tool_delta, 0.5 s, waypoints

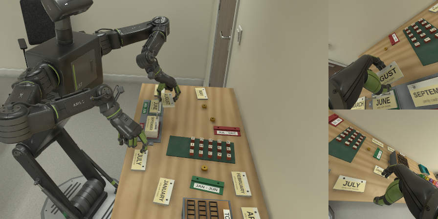R -93 733 869, -1 100 1, 93 1 -37, 72, tips 15 3 125, 24 90 126, 7 90 125, -10 40 66, -22 39 59. L 42 758 1245, 0 100 0, -99 0 -11, 51, tips 14 -13 125, 24 -79 125, 6 -79 125, -10 -41 57, -21 -41 52. Base. Camera 880, 2 55 84, 100 -3 0

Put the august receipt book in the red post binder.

R499500501500500500501t500500500i500501500m500500500r500500499l500500500 L590573507499500516485t501485498i500507500m500508499r499500500l500499499 B500500500
